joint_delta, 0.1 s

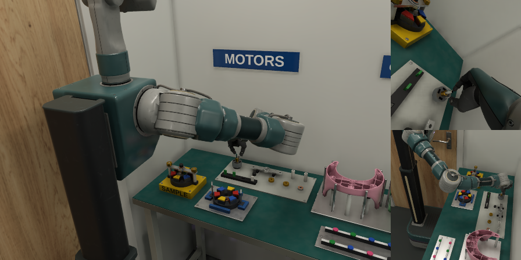R joints 61 38 -77 71 102 -46 -70, 628 -99 68, 23 2 -97, 12 99 5, 7, tips 15 31 125, 15 62 126, 6 44 66, -10 41 60, -22 40 54. Torso joints 769. Base. Camera -541 -541 737, 80 44 -41, 46 -89 -7

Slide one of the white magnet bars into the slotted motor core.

R500500500501500499500498t500503500i500498500m500500506r500499505l501499504 B500500500
